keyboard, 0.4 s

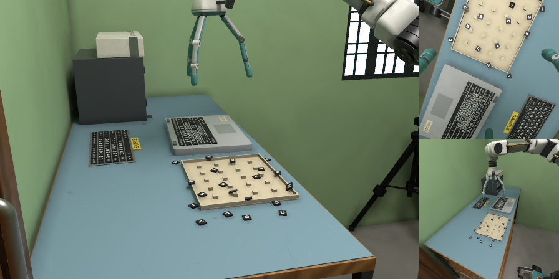R 3 176 1005, 3 100 -4, -99 3 -11, 175, tips 0 -96 200, 83 48 200, -83 48 200. Base. Camera 415, 0 33 95, 100 0 0

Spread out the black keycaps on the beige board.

> d33 f39 s81 k11 e13 l6
